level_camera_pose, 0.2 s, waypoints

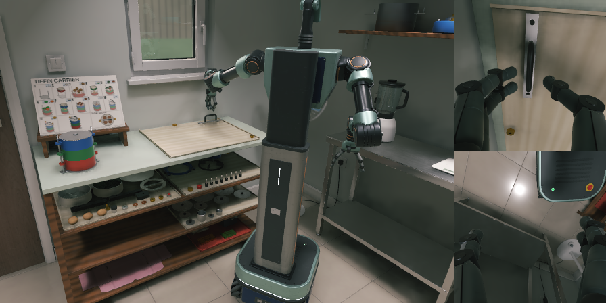R 645 671 1474, 0 100 0, -90 0 44, 126, tips 0 -75 146, 12 74 147, -12 74 147. L -94 545 2125, 1 100 0, 55 0 -83, 35, tips 0 26 146, 12 -25 147, -12 -25 147. Base. Camera 1465, 1 38 93, 100 -3 0
R661668619500600500410500544126t500500500i500500500m500500500 L476636781501600500555500417035t500500500i500500500m500500500 B500500500

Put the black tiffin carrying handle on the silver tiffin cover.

R661668618 L477645781500600500555500417035
